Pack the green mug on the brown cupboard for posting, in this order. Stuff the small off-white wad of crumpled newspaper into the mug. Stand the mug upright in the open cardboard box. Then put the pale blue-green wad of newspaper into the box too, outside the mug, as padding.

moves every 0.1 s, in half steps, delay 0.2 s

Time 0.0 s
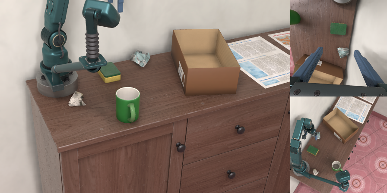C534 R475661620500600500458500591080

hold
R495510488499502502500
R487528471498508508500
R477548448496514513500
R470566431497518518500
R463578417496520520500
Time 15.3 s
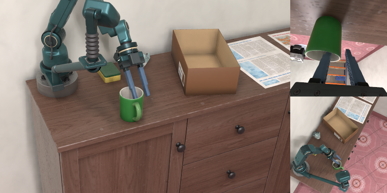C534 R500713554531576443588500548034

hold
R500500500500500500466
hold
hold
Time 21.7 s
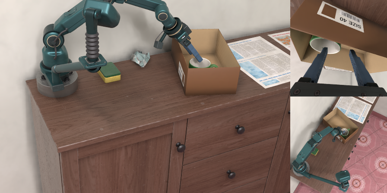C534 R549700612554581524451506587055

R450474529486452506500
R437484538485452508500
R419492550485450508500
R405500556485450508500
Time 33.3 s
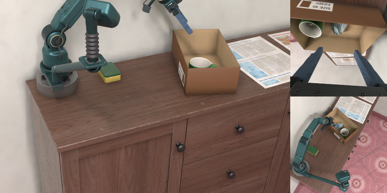C534 R542682628560580507487500599080

hold
hold
hold
hold
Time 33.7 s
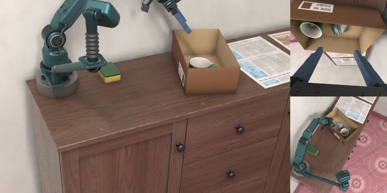C534 R541682628560580507487500599080

hold
hold
hold
hold
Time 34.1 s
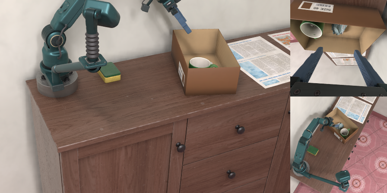C534 R541682628560580507487500599080

hold
hold
hold
hold
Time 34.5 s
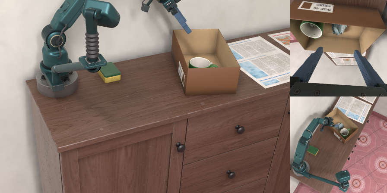C534 R541682628560580507487500599080

done
